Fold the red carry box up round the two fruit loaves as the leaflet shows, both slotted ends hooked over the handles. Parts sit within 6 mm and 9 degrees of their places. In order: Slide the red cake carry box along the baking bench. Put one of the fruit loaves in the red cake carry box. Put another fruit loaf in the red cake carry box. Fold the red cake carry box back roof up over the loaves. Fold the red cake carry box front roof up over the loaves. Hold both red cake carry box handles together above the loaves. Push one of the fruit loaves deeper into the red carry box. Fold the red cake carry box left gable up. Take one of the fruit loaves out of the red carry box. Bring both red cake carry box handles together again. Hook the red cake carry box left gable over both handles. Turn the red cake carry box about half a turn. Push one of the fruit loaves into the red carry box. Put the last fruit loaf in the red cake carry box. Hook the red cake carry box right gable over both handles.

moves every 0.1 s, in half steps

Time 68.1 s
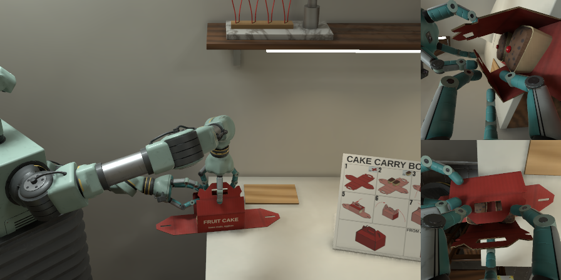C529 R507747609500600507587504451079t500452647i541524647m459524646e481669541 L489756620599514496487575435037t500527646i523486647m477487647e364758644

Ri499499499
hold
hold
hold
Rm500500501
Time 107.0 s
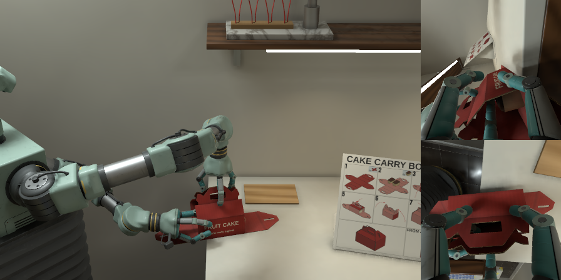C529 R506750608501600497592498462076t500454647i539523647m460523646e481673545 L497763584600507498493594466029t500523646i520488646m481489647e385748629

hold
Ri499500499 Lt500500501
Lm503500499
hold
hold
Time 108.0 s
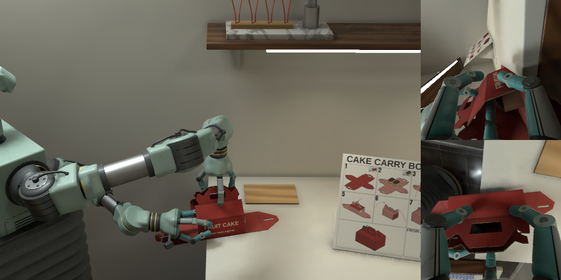C529 R506750608501600497592498462075t500454647i539523646m461523646e481673545 L497763584600507498493594466029t500523646i520488646m481489646e385748629

Ri500500501
hold
hold
hold
hold
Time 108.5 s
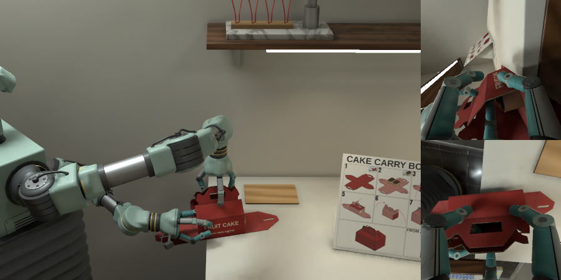C529 R506750608501600497592498462076t500454647i540523647m460523647e481673545 L497763584600507498493594466029t500523646i520488646m481488646e385748629

hold
hold
Ri500500499
hold
Lm501500500
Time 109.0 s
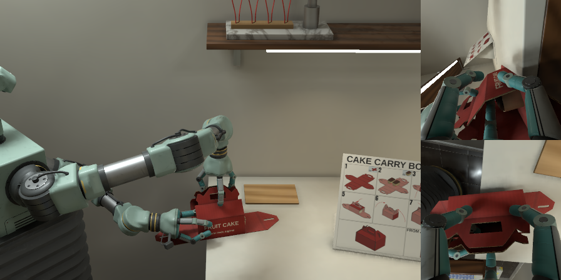C529 R506750608501600497592498462076t500454647i540523646m460523647e481673545 L497763584600507498493594466029t500523646i520488646m481488646e385748629

Rm501499500
hold
hold
Ri499501500
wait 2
Ri499501501
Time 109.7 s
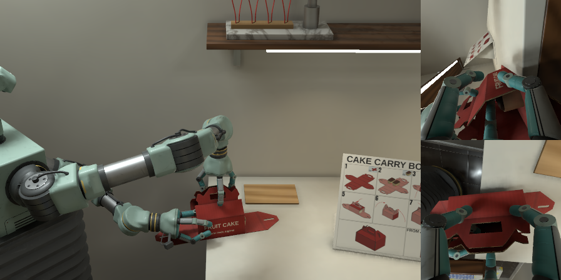C529 R506750608501600497592498462076t500454647i540523646m460523647e481673545 L497763584600507498493594466030t500523646i520488646m480488646e385748629

hold
hold
hold
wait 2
Lm501501500
Rt500505500i495497500 Lt500500501
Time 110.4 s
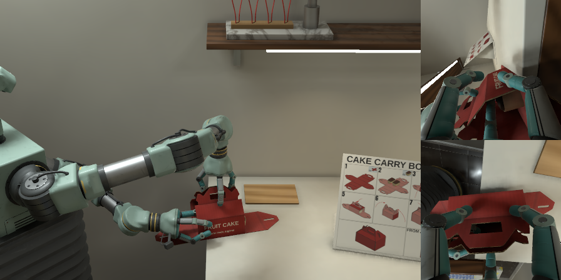C529 R506750608501600497592498462076t500454647i539523647m460523647e481673545 L497763584600507498493594466030t500523646i520488646m480489647e385748629

R496498498m501500500 L502498500
R496500496t500505500m501500500 L506498502
R496500494500498500500t500505500i495497500m501500500 L512496503
R496500494t500505500i495497500m500499500 L512496503t500500499
R496500494t500505500i495497500m499500500 L512496503m501500500
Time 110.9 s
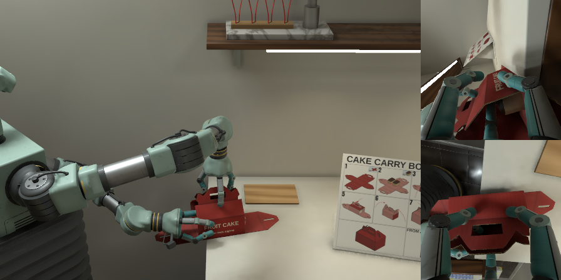C529 R506750607501600497593498463065t500462647i534519647m460523647e481673545 L499763584600507498493594466029t500523647i520488646m480489647e386747628

R496500494502498500500t500505500i495497499 L508496503
R496500494t500505500i494497499
R496500494t500505500
R496500494t500505500i495498500
R496500494t500505500i496498500 Lm501499500
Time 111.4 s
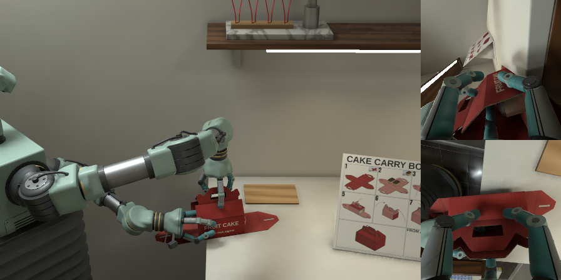C529 R506750606501600498593499463057t500470647i529516647m459524646e482674543 L500763584600507498493594466029t500523646i520488646m480489647e386746628

R496500494t500505500i496498500
R496502494502498500500t500505500i495498500
R496502494t500505500i495498500
R496502494t500505500i495498500
R496502494t500505500i495498500
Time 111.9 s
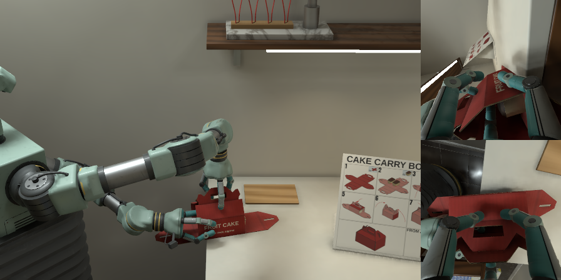C529 R506751605501600499593499464049t500478647i525513647m459524646e482674541 L500763584600507498493594466030t500523646i520488646m480488647e386746628

R496502494t500505500i494498500
R496502494500498500500t500505500i494498500
R496502494t500505500i494498499
R496504494502498500500t500505500i494497499
R496504494t500505500i494497499 Lm500500499
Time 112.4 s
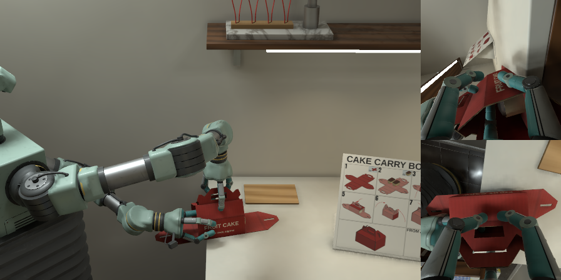C529 R506751604501600499594499465039t500485647i518510647m459524646e482674540 L500763584600507498493594466030t500523646i520488646m480488647e386746628

R496504494t500505500i495498500
R498504494t500506499i496498500 L494496502
R498504494500498500500t500506499i496498500 L486496501
R498504494t500506500i495498500 L466498499m500500501e487508519
R496502494t500505500i496498500 L438498491t500500501e470520528
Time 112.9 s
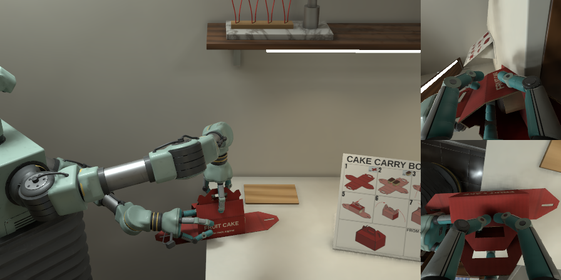C529 R506752603500600499594499466031t500491647i513507647m458524646e483674539 L499763584600507498493594466030t500523646i520488646m480488646e385747629

R496502494502498500500t500505500i496498500 L415498485e458530531
Ri496497500m501500500 L403498481e450536528
Ri496497500 L409496483e452534522
Ri495497499m500499500 L425496484t500500499e461530517
Rt500502499i498498499m501499500 L447496490e473520510
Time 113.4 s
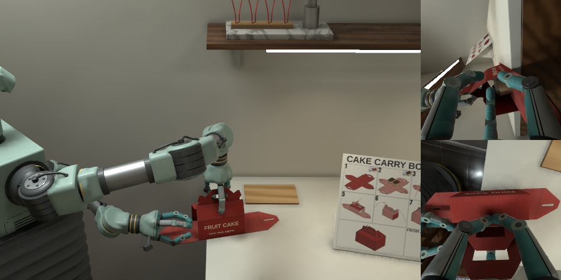C529 R506752602500600500594500467026t500495647i508505648m458525646e483675538 L481763581600507497493594466030t500523647i520488646m480488647e376754635

Rt500507496i492495495m508495499
hold
hold
Rt500506497
Ri492495496
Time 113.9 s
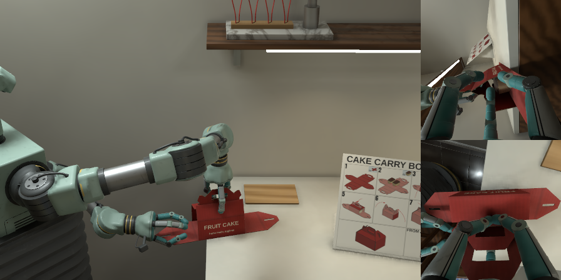C529 R506753602500600500594500467022t500497646i508505647m461522646e483675537 L478763580600507498493594466030t500523646i520488646m480488647e374755635

hold
Rm505497500
hold
Rm505497500
hold
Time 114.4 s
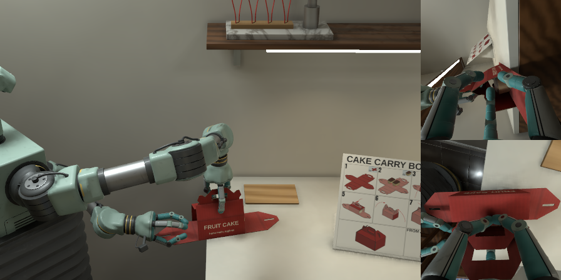C529 R506753602500600500594500467021t500497646i507505647m462522646e483675537 L478763580600507498493594466030t500523646i520488646m480488647e374755635

Rt500503499i495497498m502499500
hold
Rt500503498i496497497
hold
hold
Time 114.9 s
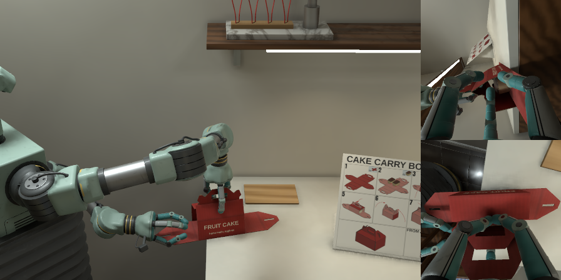C529 R506753602500600500594500467022t500496646i508505647m462522646e483675538 L478763580600507498493594466030t500523646i520488646m480488647e374755635

hold
Rt500506497i492496496m506497499
Ri492495496
hold
L496498500
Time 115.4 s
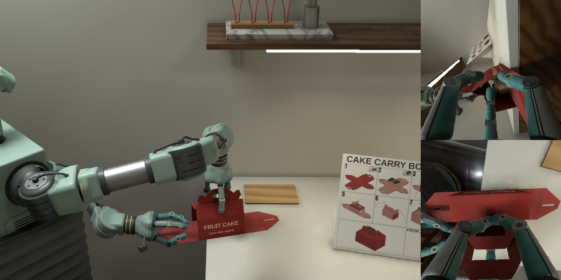C529 R506753602500600500594500467021t500497646i508506646m462522646e483675538 L478763580600507498493594466030t500523646i520488646m480488647e374755635

Rt500506498i492494496
hold
hold
hold
Rt500506497
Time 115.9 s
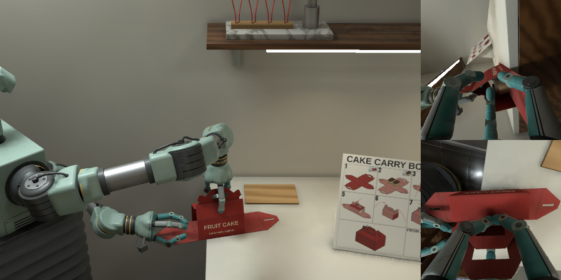C529 R506753602500600500594500467021t500497647i507506647m463522646e483675538 L478763580600507497493594466030t500523646i520488646m480488647e374755635

hold
hold
Ri491494495m505497499
hold
hold
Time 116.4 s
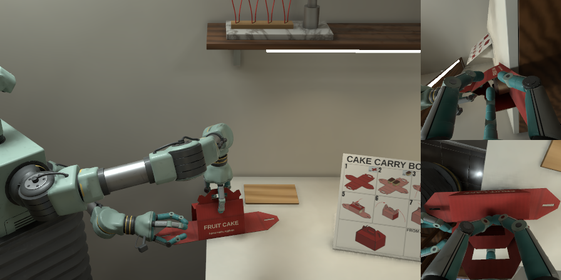C529 R506753602500600500594500467021t500497647i507506647m463522646e483675537 L478763580600507497493594466030t500523646i520488646m480488647e374755635

hold
hold
hold
hold
hold
R498498502498500500500t500502499i495495497 L498496500508500501500t500499499i498501499m503502498
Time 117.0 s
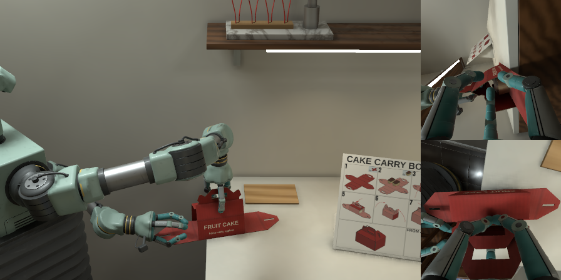C529 R506753602500600500594500467020t500497647i507506647m463521646e483675537 L478763580600507498493594466030t500523646i520488646m480488647e374755635

R498496502496500500500t500484502i510504500m502499500 L498494502518502503500t500492497i489506495m512507494
R496494504494500498500t500465502i526513501m499501501 L500494502532504504500t500499500i497502499m503502499
R496494504494500498500t500463501i530516500m498501501 L502494504542506505500t500492497i489506495m511507495
R494494502492500497500t500472498i524514500 L502494504550506506500t500502502i504498503m495498503e532454523
R496494502t500478496m499500500 L502492504552508508500t500497499i497502499m503502499
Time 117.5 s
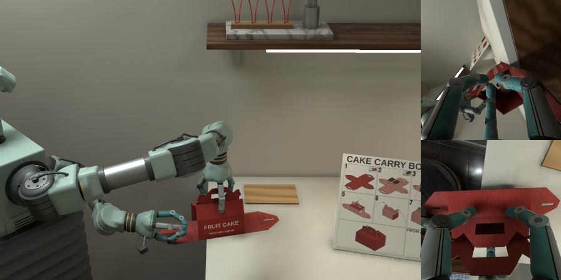C529 R506752602501600497594498467066t500461648i534519647m461523647e482674540 L479763581599510497489599487012t500517644i511493643m489494643e377750638

R496494502492498499500t500489497i506504499 L502492502554506508500t500503503i506497504m493496504
R496494502492498499500t500498500 L502494504554506508500t500502501i504498502
R496494504492498499500t500504501i502502499 L500494502554506508500e533448513
R496494504494500498500m501500499 L502492504552508508500
R496494504494498498500 L502492502552508508500
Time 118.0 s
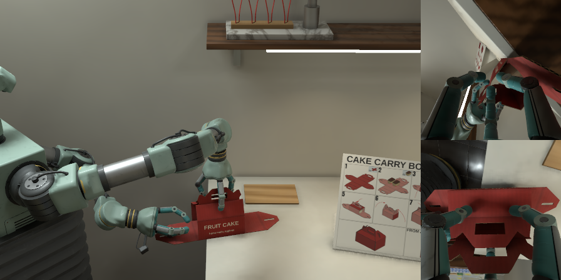C529 R506751603502600491595495468076t500454646i540523646m460523647e481673544 L480762581598517497484594529023t500520646i517490646m483490647e384740641

R496494502492500497500 L502494504552508508500
R496494502492498497500t500501500i500501501m502499500 L502494504554506508500e534446503
R496494502492500497500 L502494504554506508500
R496492504494498500500 L502492502554506508500
R496492502494500500500 L500492502552506508500
